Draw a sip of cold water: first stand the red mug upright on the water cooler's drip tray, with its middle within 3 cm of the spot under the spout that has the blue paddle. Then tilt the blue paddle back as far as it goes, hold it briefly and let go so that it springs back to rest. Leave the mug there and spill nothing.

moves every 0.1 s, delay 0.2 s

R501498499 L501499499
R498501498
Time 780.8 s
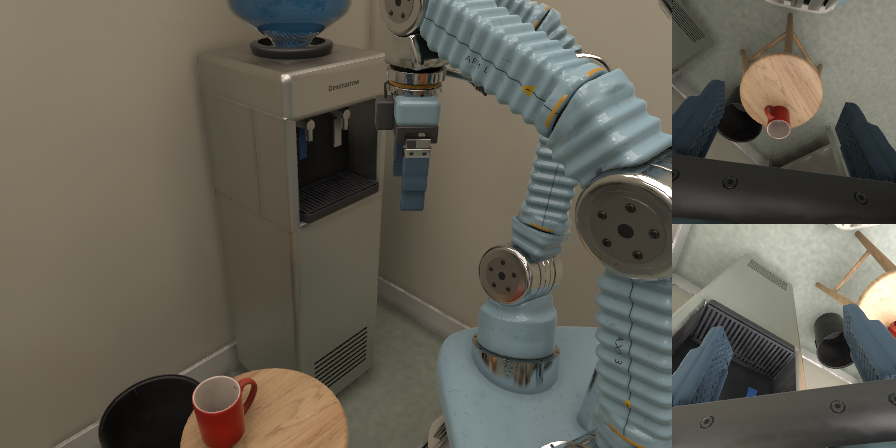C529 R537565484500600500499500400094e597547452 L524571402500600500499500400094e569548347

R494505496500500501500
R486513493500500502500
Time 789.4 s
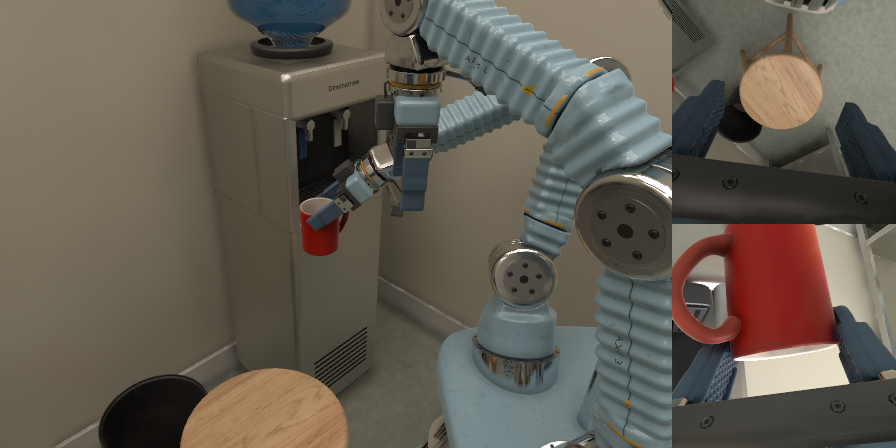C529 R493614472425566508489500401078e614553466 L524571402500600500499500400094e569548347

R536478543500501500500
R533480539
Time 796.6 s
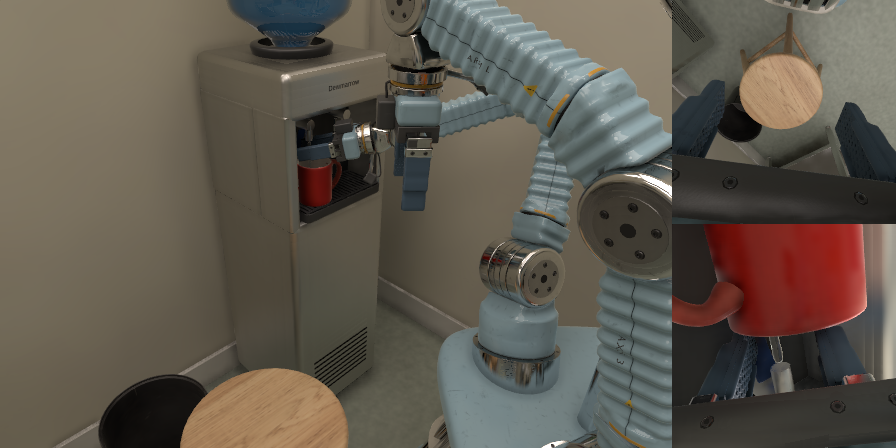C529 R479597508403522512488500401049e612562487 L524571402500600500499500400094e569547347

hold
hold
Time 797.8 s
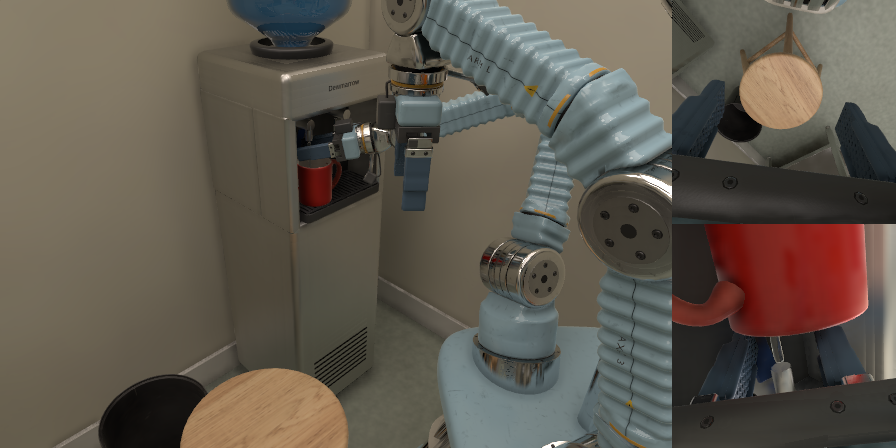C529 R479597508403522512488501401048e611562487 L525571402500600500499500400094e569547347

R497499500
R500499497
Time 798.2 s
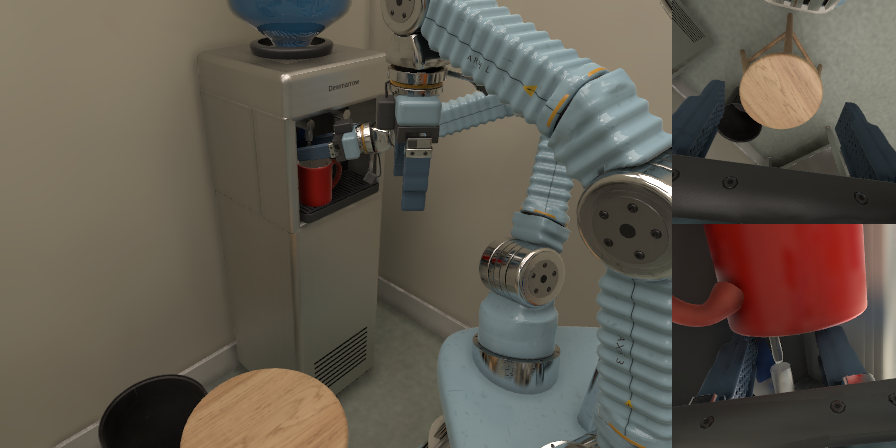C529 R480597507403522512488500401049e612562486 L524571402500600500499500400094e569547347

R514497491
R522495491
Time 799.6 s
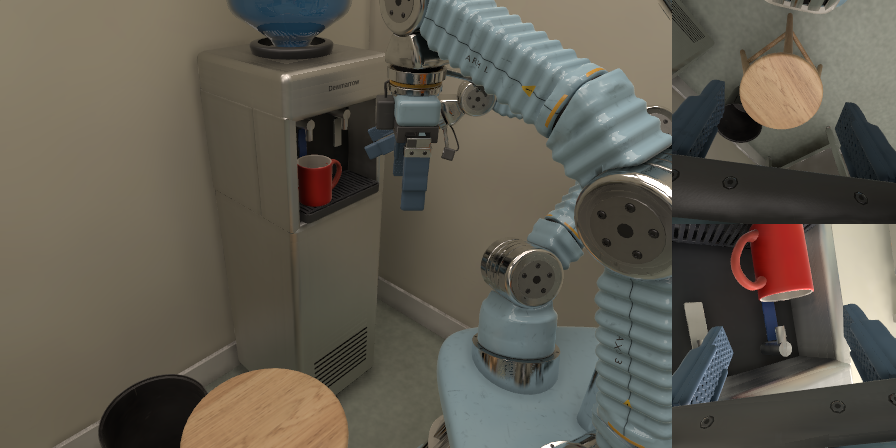C529 R519590500413549510488500401094e646578475 L524571402500600500499500400094e569548347

hold
hold
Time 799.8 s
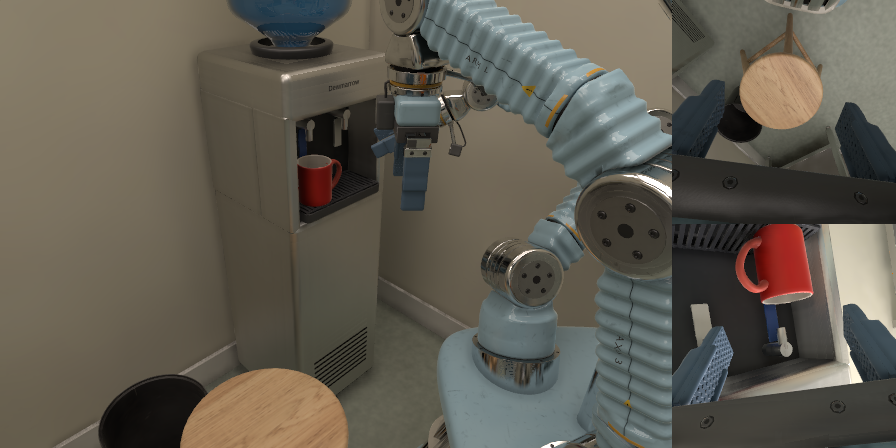C529 R521590500415551509489500401094e646579475 L524571402500600500499500400094e569548347

hold
hold
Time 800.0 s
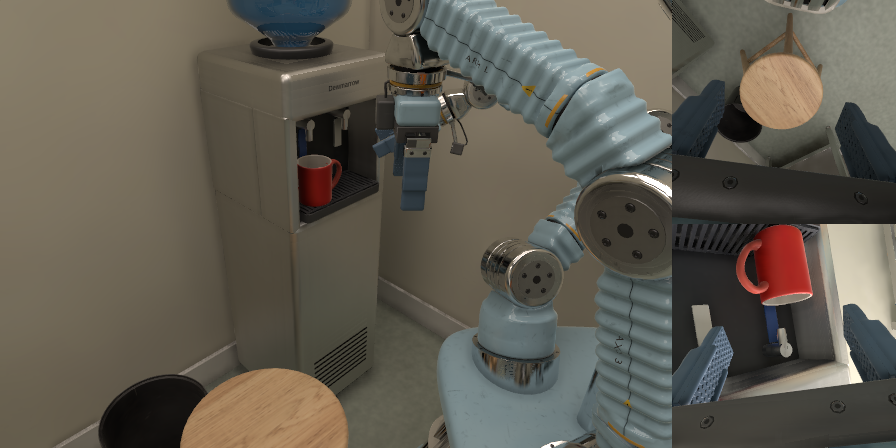C529 R521590500415551509489500401094e646579475 L524571402500600500499500400094e569548347

hold
hold
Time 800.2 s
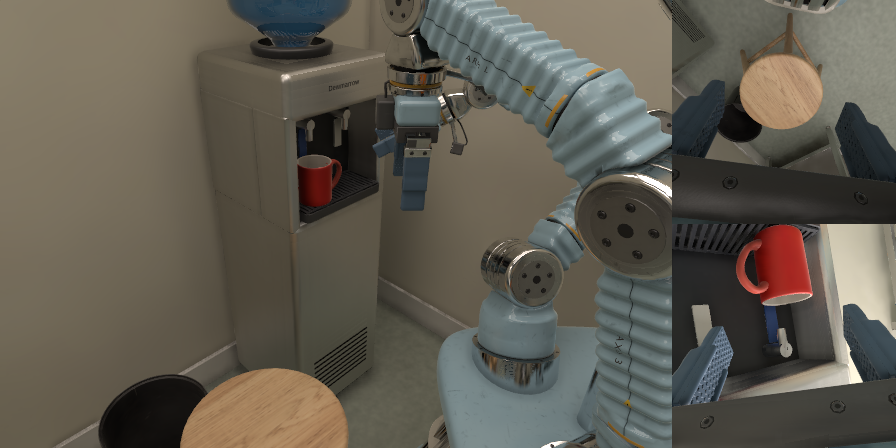C529 R521590500415551509489500401094e646579475 L524571402500600500499500400094e569548347

hold
hold
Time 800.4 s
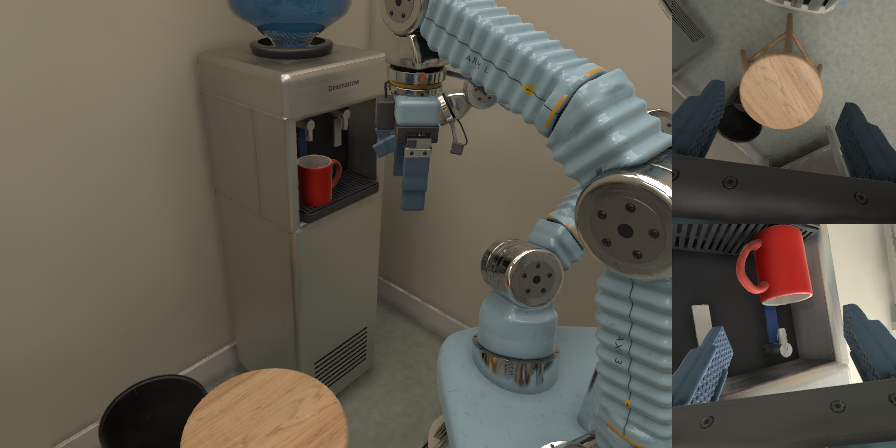C529 R521590500415551509489500401094e646579475 L524571402500600500499500400094e569548347

hold
hold
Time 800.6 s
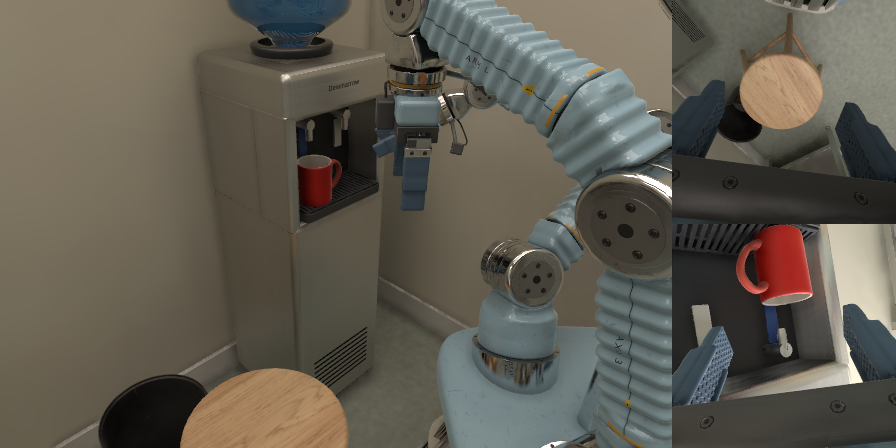C529 R521590500415551509489500401094e646579475 L524571402500600500499500400094e569548347

hold
hold
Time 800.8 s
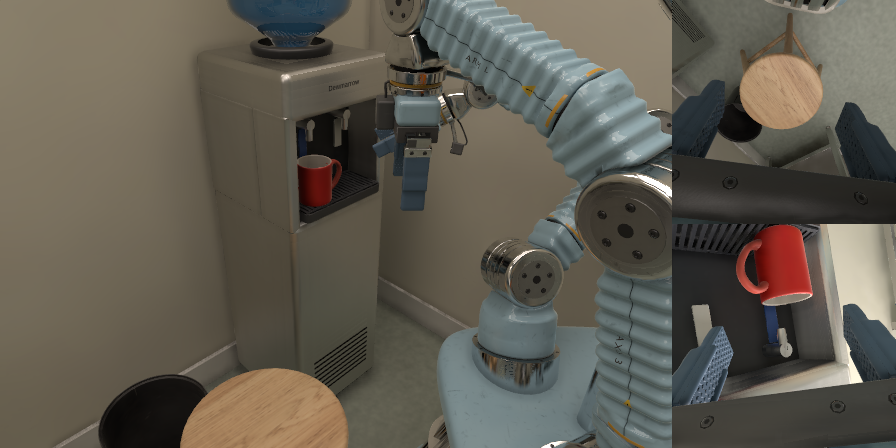C529 R521590500415551509489500401094e646579475 L524571402500600500499500400094e569548347

hold
hold
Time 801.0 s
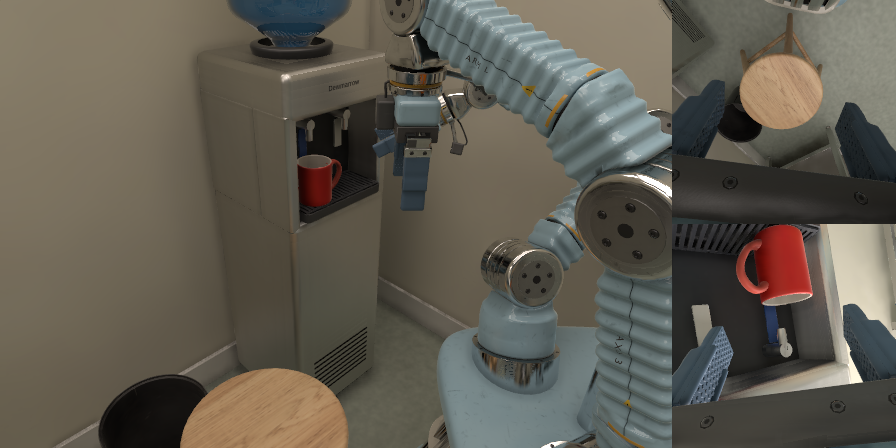C529 R521590500415551509489500401094e646579475 L524571402500600500499500400094e569548347

hold
hold
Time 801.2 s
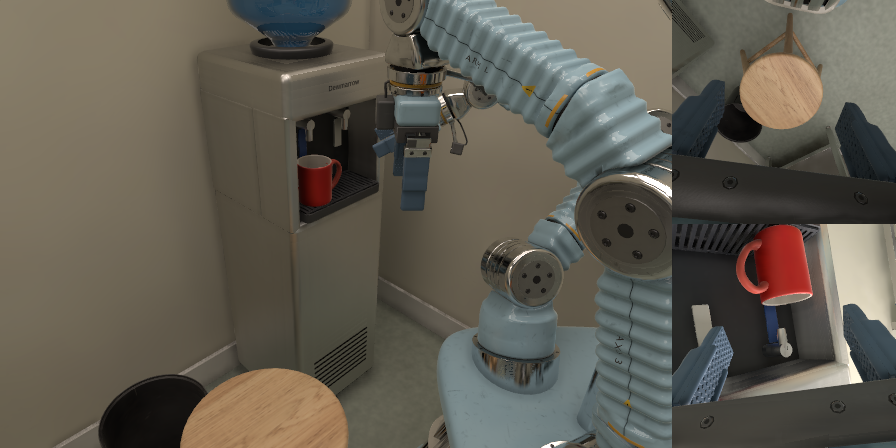C529 R521590500415551509489500401094e646579475 L524571402500600500499500400094e569548347

done
